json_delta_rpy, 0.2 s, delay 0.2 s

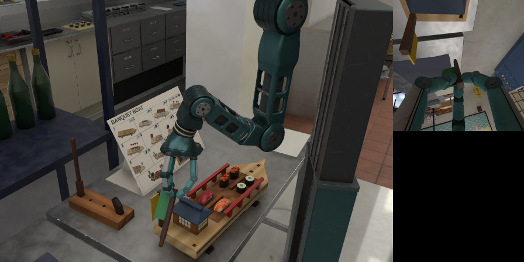R 312 213 252, 4 57 -82, -55 70 46, 9, tips 0 -13 152, 12 7 152, -10 6 152. Base. Camera 165 970 831, 11 -88 -46, -99 -13 2

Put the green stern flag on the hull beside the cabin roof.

{"arm": {"position": {"x": -11.7, "y": -1.1, "z": -0.7}, "rotation": {"roll": -6.3, "pitch": -2.3, "yaw": 14.1}, "grip": 0.00}}
